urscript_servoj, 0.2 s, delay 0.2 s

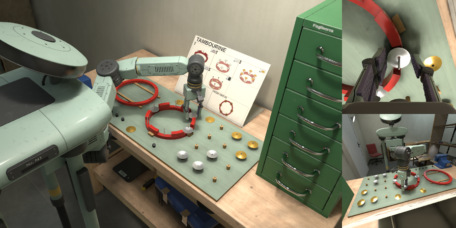R joints -47 103 80 98 75 97 66, 729 -35 47, 0 0 -100, 87 -49 0, 48. Torso joints 591. Base. Camera -160 -754 929, 57 55 -62, 70 -71 1
servoj([-0.8200, 1.8031, 1.4012, 1.7178, 1.3139, 1.6984, 1.1512])
rq_move(152)
set_torso([0.591])
set_base([0.000, 0.000, 0.0000])

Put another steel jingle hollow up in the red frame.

servoj([-0.8195, 1.8063, 1.3977, 1.7155, 1.3108, 1.7016, 1.1520])
rq_move(141)
set_base([0.000, 0.000, -0.0001])
